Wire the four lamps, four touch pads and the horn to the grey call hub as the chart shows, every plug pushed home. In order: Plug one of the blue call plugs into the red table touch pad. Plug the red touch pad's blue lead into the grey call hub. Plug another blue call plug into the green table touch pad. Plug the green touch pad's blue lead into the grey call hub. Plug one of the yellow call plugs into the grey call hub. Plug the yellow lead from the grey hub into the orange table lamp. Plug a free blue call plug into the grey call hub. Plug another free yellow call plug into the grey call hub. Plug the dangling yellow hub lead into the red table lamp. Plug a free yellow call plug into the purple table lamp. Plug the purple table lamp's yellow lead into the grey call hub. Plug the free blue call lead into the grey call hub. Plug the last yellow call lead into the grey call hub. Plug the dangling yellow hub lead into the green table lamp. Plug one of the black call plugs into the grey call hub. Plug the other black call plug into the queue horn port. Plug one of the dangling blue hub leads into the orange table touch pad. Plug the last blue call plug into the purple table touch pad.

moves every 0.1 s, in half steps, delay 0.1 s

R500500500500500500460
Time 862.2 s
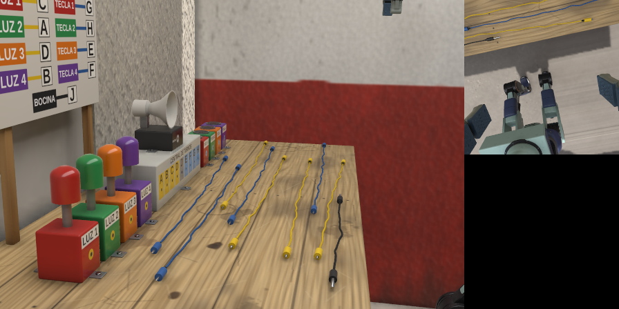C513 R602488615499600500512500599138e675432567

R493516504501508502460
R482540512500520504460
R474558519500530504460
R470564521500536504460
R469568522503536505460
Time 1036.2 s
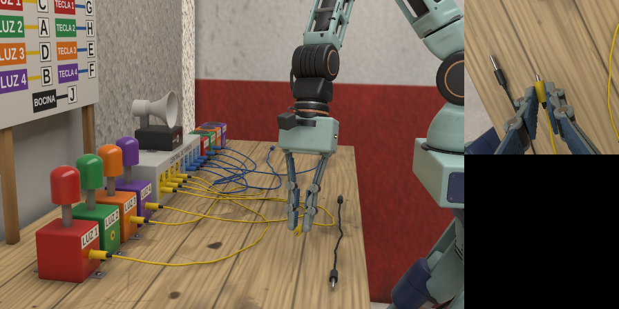C513 R529581479490597476408500539012e571446541

R438480504500536500500e498496483
R434486504500536500500
R436496503500536500500
R434500504501538502500
R433500502501538502500
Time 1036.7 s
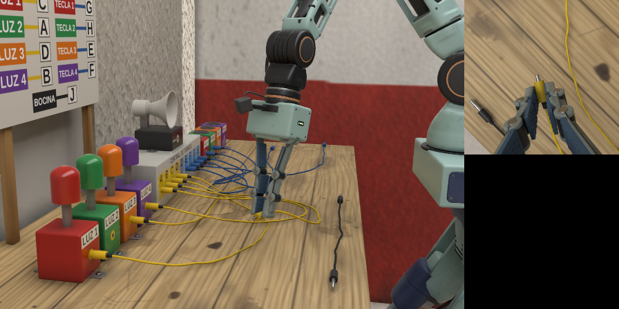C513 R511576480483597482429501571012e568447535

R433502502501538502500
R434504504501538502500
R434504504501536502500
R434502504501536502500
R433504502500538500500
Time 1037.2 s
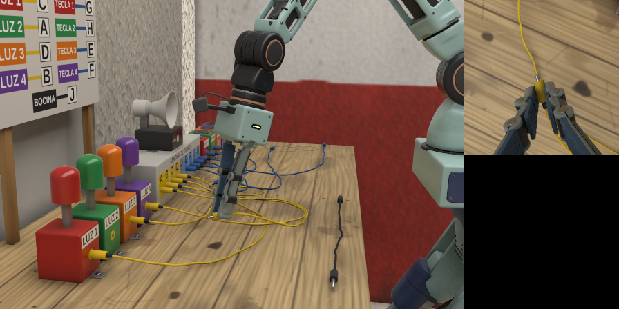C513 R494576481477597488455500589012e562450528

R433504502500538500500
R434506504501538502500
R434506504501538502500
R434510504501536502500e468536474
R434516504501536502500e463542475
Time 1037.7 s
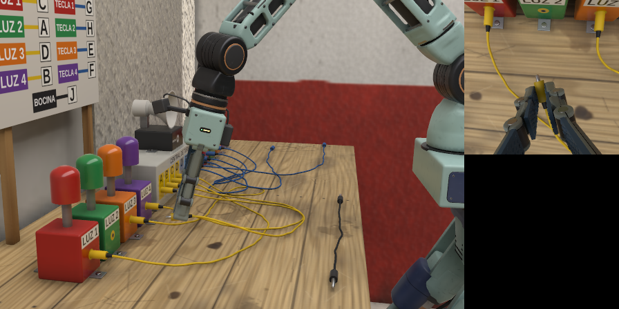C513 R474578482475597498493500600012e552460519

R438524504501536502500
R447536504499528503500
R457548505499518503500
R463538507
R468520504501504502500
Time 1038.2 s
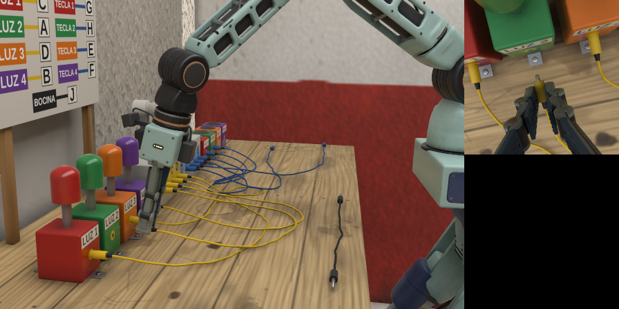C513 R461586483475597504517500599012e544470514

R481504503
hold
hold
hold
R496500497
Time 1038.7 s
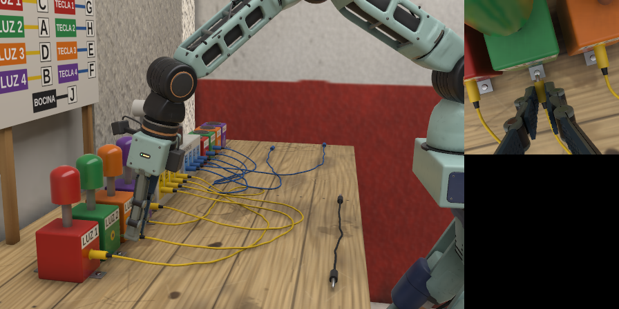C513 R457588484474596505519500598012e542474513

R494498497
R489500497
R485500501
R486500503
R484498504
